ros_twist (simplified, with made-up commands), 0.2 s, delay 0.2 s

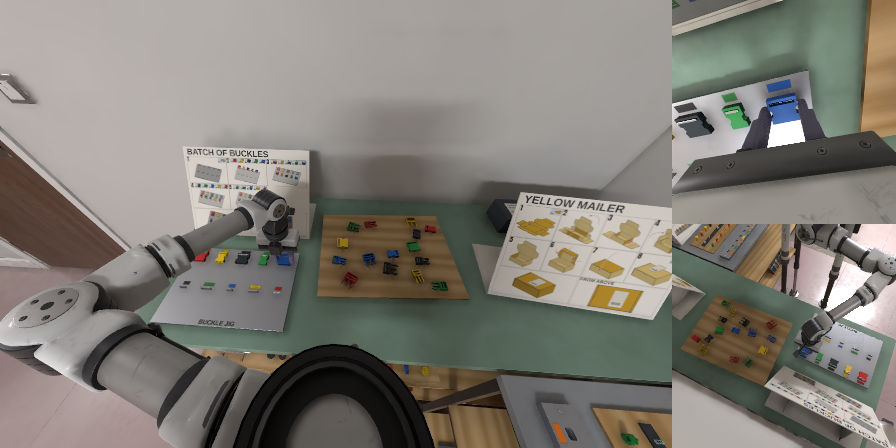R 661 154 34, -1 0 -100, -9 -100 0, 37. Base. Camera 250 -2 625, 69 -1 -73, -2 -100 0

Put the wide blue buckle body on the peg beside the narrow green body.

twist: {linear: {x: -0.001, y: 0.000, z: -0.009}, angular: {x: 0.00, y: -0.04, z: 0.04}}
gripper: {position: 0.000}
cmd_vel: {linear: {x: 0.000, y: 0.000}, angular: {z: 0.00}}
